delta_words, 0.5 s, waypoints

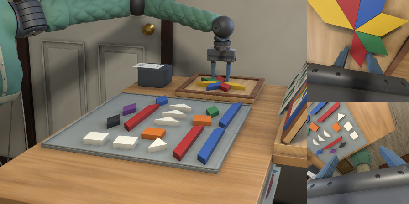R -165 60 1197, 0 100 0, -63 0 -77, 110. L 275 470 1873, -1 100 0, -94 -1 34, 47. Camera 508, 0 29 96, 100 0 0

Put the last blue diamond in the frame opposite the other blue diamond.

R right 0 tipaway 0 L left 19 up 29 near 20 cw 1
